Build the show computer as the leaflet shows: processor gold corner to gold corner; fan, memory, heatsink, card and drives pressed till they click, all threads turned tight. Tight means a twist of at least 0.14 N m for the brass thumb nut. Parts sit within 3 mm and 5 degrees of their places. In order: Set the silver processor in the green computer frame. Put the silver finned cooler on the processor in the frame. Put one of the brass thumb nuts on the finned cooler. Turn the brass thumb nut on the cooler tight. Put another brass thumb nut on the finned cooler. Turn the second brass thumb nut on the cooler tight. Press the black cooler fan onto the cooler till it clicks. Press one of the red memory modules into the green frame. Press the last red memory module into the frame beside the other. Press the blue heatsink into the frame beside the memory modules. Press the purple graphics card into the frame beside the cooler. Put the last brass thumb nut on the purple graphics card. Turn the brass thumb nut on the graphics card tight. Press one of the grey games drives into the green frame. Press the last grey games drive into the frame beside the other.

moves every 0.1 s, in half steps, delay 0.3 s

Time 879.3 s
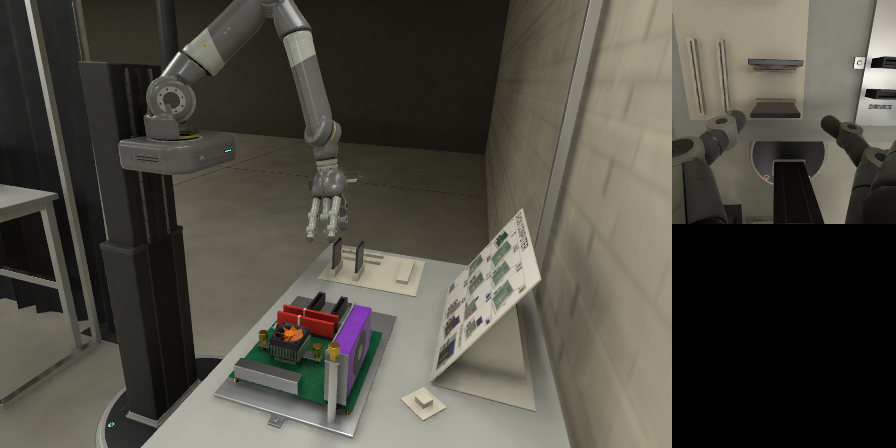C520 R504607529518598488468494405087t500444676i530624657m500554678r470625657e453451559

R498498499500500500500
hold
hold
R498512499t500503500m500496500
R498526499i500499501m500495500r500499501
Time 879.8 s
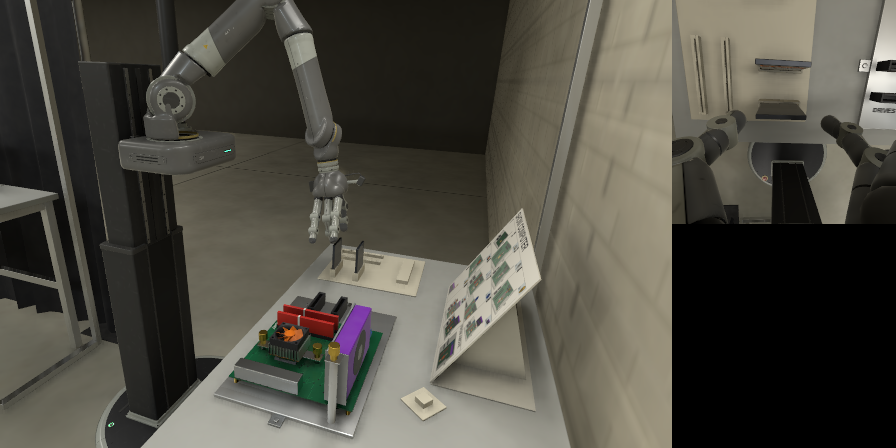C520 R505608530518598488469494405087t500444676i530624657m500554678r470625657e454452559

R498536499i500501500m500497500r500501500
R497538500t500504500i500499501m500494500r500499501
R497530500t500501500i500499500m500500499r500500499
R500520500i500500499m500501500
R500510500i500503497r500503497
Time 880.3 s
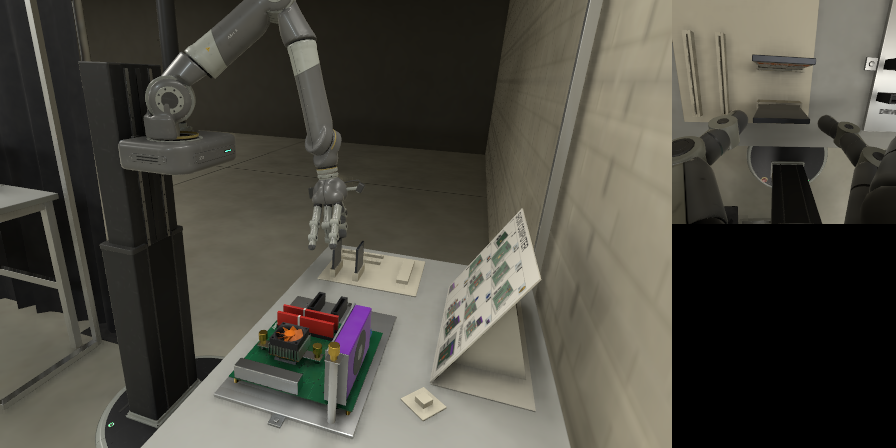C520 R504614530518598488469494405081t500446676i530625656m500550678r470625656e458454556

Ri500503497
hold
Ri500503497
Rt500504500i500506495m500496500r500503497
Rt500512500m500488500
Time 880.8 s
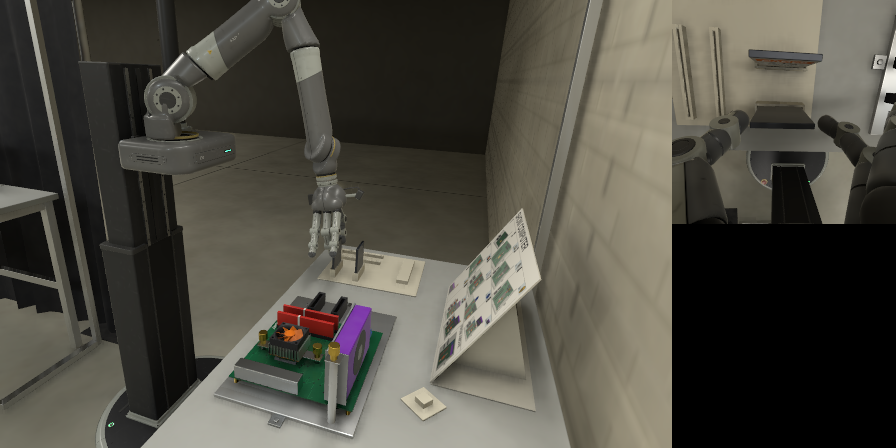C520 R504618530518598488469494405080t500447676i530619662m500550678r470622660e461457552

Rm500488500
Rt500501500m500499500
Rt500503499i500499500m500493499r500502498
Rt500509498i500495504m500484497r500499501
Rt500514497i500493506m500478495r500495504
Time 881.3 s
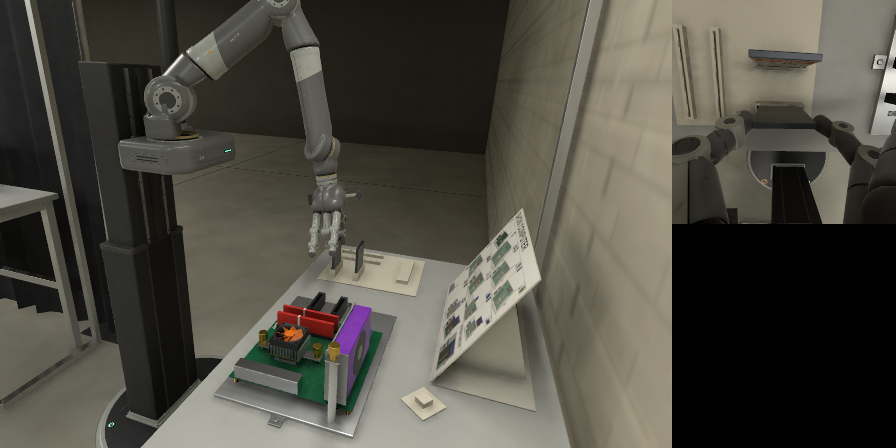C520 R504618530518598488469494405067t500454676i530624657m500544678r470621660e461457552

Ri500492506r500493505
Rt500515497i500492506m500478495r500492506
Rt500515498i500492506r500492505
Ri500492505r500492505
R500496500i500492505r500493504
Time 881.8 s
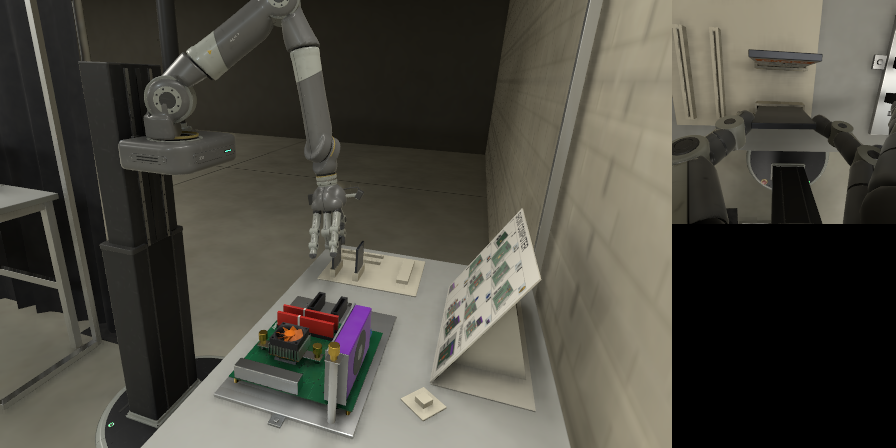C520 R504618530518598488469494405064t500455676i530616664m500542678r470614666e461457552

R500478500i500492505r500492504
R501460498i500492505r500493504
R499452494i500492504r500493503
R498456486501502498500i500495502r500494503
R500468470501500496500
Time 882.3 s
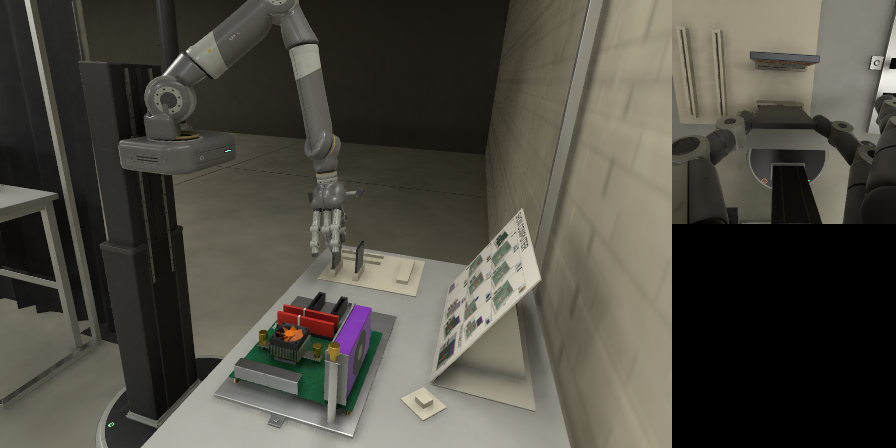C520 R504615530518598488469494405064t500455676i530604672m500542678r470602673e460456553

R503482454501500493500i500497501r500497501
R502486448502500491500
R500488447502500491500
R499490446500500490500
R500490444497500490500
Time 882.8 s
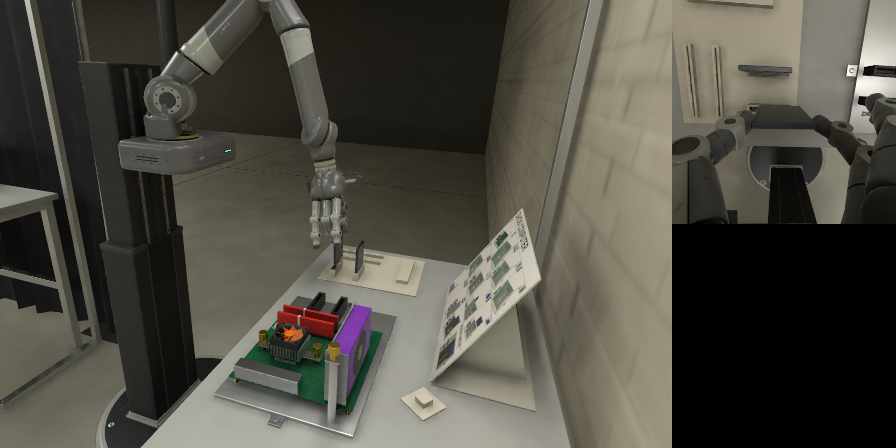C520 R504606522522597489469496405064t500455676i530597675m500542678r470595676e453449549

R501490443497500490500
R501490433497500490500e480498421
R503490404496502492500
R507492384494502498500
R505498380497502508500
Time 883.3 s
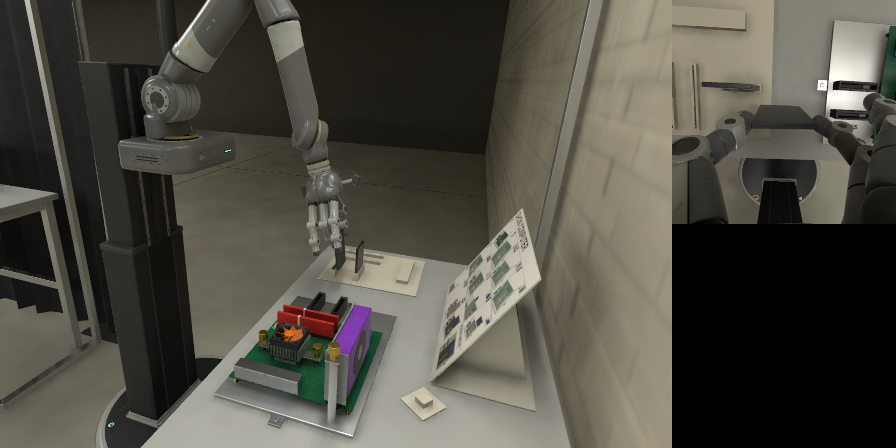C520 R504603507531594487469497405064t500455676i530595676m500542678r470594676e449446525

R505500392501502516500
R506504411504502518500
R505506431505502516500
R503512454504502511500
R502512474502500507500
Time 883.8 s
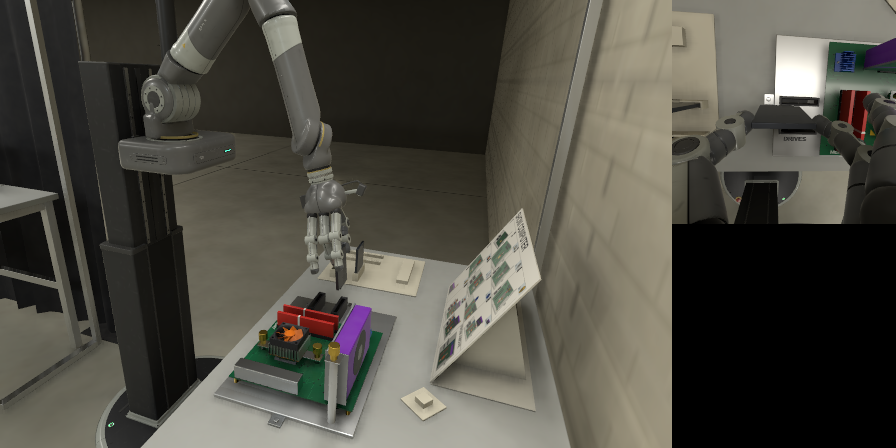C520 R505602477525596485468494406064t500455676i530595676m500542678r470594676e449448513

R500508490
hold
hold
R500508500
R502520501
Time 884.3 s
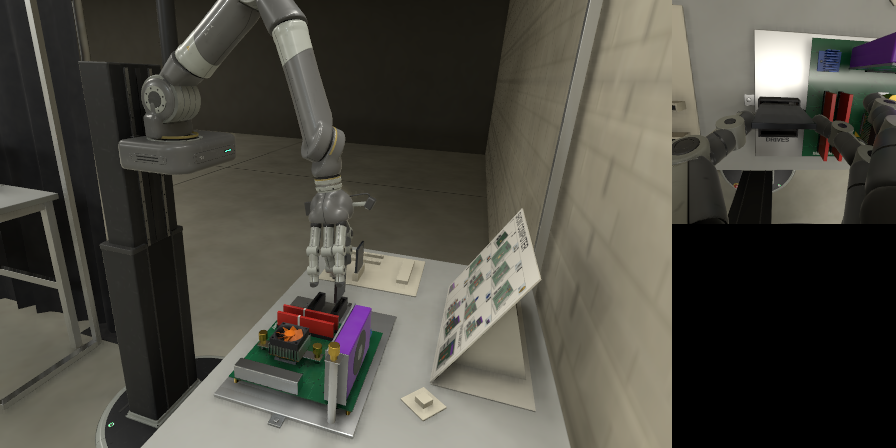C520 R506605468518598488468495405064t500455676i530595676m500542678r470594676e455454513

R502528501
R500528500
R500526500498500499500
R499526502
R500522500
